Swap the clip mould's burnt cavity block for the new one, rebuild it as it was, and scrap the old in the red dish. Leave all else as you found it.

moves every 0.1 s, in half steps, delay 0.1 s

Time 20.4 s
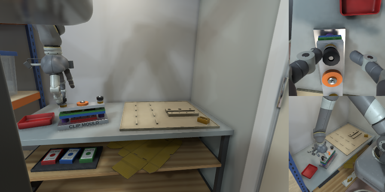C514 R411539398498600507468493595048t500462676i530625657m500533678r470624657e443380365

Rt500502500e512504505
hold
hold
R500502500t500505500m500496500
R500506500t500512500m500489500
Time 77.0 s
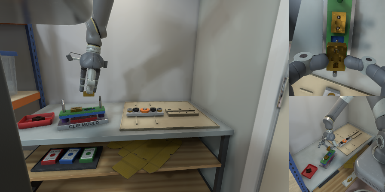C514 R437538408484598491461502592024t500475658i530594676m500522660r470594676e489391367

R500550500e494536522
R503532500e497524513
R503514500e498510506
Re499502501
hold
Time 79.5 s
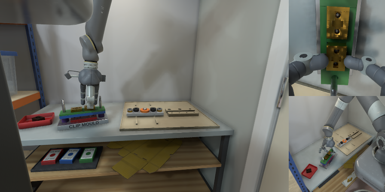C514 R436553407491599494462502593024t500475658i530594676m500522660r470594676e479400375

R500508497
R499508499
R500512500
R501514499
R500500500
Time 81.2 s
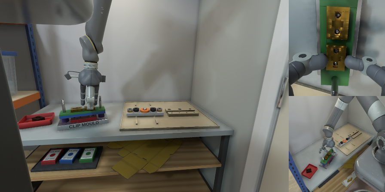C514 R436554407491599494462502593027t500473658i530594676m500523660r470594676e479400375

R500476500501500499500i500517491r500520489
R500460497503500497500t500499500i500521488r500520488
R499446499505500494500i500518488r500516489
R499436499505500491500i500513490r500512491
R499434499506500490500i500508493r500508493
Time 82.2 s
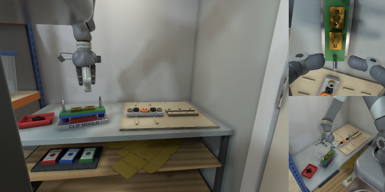C514 R436533407499600502462498593036t500469658i530623659m500528660r470625657e471381365

hold
hold
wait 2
R500502500
hold
hold
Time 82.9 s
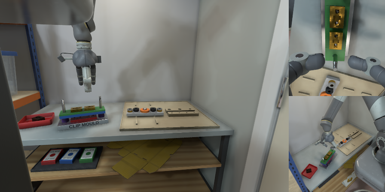C514 R436534407499600501462499593036t500469658i530625657m500528660r470625657e471381365

hold
Rt500498503i500498501m500503503r500498501
Rt500487512i500490508m500516513r500491508
Rt500466520i500479515m500538520r500479515
Rt500447516i500472518m500548516r500471518
Rt500453507i500475514m500541506r500474514
Ri500484508
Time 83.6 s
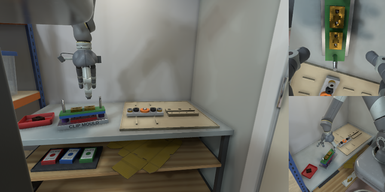C514 R436534407499600501462499593118t500430679i530602673m500571680r470598676e471381365

Rt500485497m500513498
Rm500508498r500500499
Rm500505499
R509500502t500507500i500491500m500491500r500492500
R523500507t500512500i500487500m500488500r500488500
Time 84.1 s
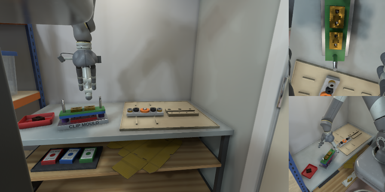C514 R437534407499600501462499593153t500408676i530591678m500590678r470590678e471381365

R546500514503502500500m500489500r500489500
R572500521503506500500t500509499i500490499m500490499r500489499e548504491
R592498528500512500500t500507499i500489499m500489499r500489499
R608500534500516500500t500507500i500488500m500489500r500489500
R616502535500518500500t500507500i500488500m500488500r500488500
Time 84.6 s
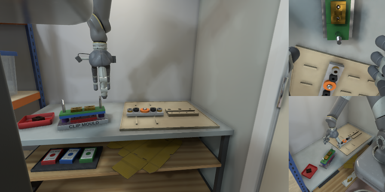C514 R455533413499600502468498595123t500423676i530571678m500570678r470570678e481382363

R618502535500518500500t500507499i500487500m500487500r500487500
R616510535500518500500t500508499i500488500m500488500r500488500
R614524534500518500500t500509499i500488500m500488500r500488500e559540496
R597542529501518499500t500509500i500489500m500489500r500489500e550550507
R568558520501516499500t500510500i500495500m500495500r500495500
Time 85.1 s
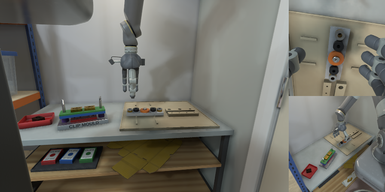C514 R487538422499600501485498599095t500434676i530553678m500552678r470553678e498389361

R538560512501510499500t500511500i500495500m500496500r500495500
R513548506501504499500t500512500
R503528503501502499500t500511500
Rt500506500i500495500m500495500r500495500
R500500500t500502500i500499500m500499500r500499500
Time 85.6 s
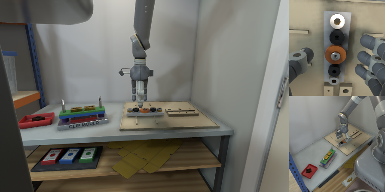C514 R495550425500600502492498600075t500448676i530547678m500547678r470547678e503401365

R499500499t500506500i500497500m500497500r500497500
Rt500502500i500502500m500502500r500502500
R504506501
R516514500r500502500
R524528500m500501500
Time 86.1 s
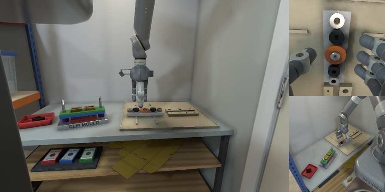C514 R495551425500600502492498600071t500452676i530546678m500546678r470546678e503402365

R530544502
R524548503
R513542501
R503532500
R497524500
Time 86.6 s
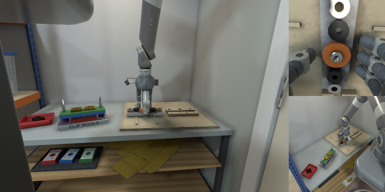C514 R501562425500600502492498600072t500452676i530546678m500546678r470546678e507411367

R497516500
R500506500
R501502499
hold
hold
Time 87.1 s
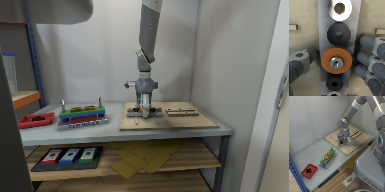C514 R501565425500600502492498600072t500452676i530546678m500546678r470546678e506414369

Rt500508500i500492500m500492500r500492500
Rt500512500i500488500m500488500r500488500
Rt500512500i500488500m500488500r500488500
Rt500503500i500499500m500499500r500499500
Rt500512497i500495499m500495499r500495499
R500500500t500522494i500490498m500489498r500489498
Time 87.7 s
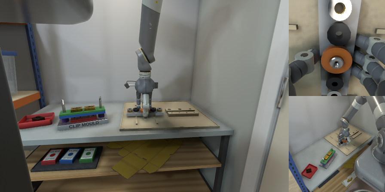C514 R501565425500600502492498600054t500460676i530537678m500537678r470537678e506414369

Rt500530490i500485496m500484496r500484496
Rt500528491
Rt500530490i500484496m500483496r500483496
Rm500484496
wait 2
R500496500
R500494500
R500490500
R500486500
R500482500
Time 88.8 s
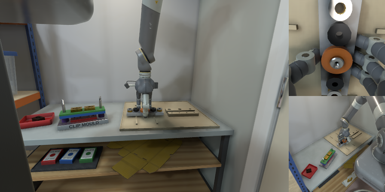C514 R501564425500600502492498600050t500463675i530535677m500535678r470535678e506413368

R500476500
R500462500
R499450499
R499438499500498500500
R497428500500494500500e507454474
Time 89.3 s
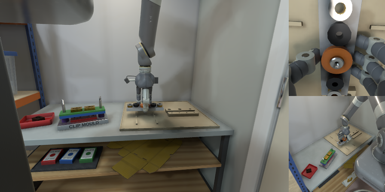C514 R501557425500600502492498600050t500463675i530535677m500535678r470535678e506407366

R493422499500492500500
R487424494499492501500
R477430493499494501500
R468442491500494500500
R457456486500494500500
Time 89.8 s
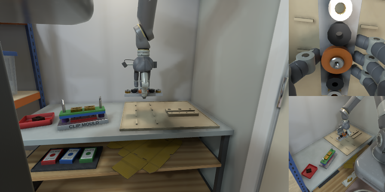C514 R498538424500600502486498599050t500463675i530535677m500535678r470535678e505393359

R445468484499494499500
R436478481499492499500
R428488479499492501500
R422494477499492501500
R419494477500490500500e464486508
